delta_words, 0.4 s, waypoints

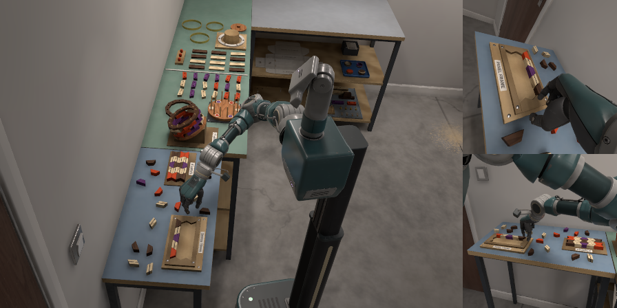R -79 1365 1185, -1 100 -9, -71 -7 -70, 19, tips 16 23 125, 15 71 125, 6 43 74, -10 41 65, -22 40 58. Base. Camera 1433, 4 67 74, 100 -5 0

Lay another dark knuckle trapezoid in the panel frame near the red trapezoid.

R right 34 down 21 away 28 tipaway 3 ccw 28 tipleft 2 open 1t500500500i500500500m500500500r500499500l500499501 B500500500
